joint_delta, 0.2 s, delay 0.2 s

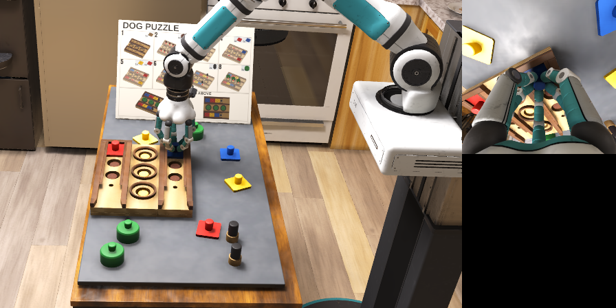R joints 16 51 92 0 37 -115, 615 -160 76, 0 0 -100, -15 99 0, 21, tips 0 -18 147, 18 -6 146, 11 15 147, -11 15 146, -17 -5 146. Torso joints 839. Base. Camera 668 1355 1033, -12 -83 -54, -99 8 9

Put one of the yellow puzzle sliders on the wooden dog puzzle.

R500494503500503500514t500493500i507498500m504505500r495506500l492497500 B500500500
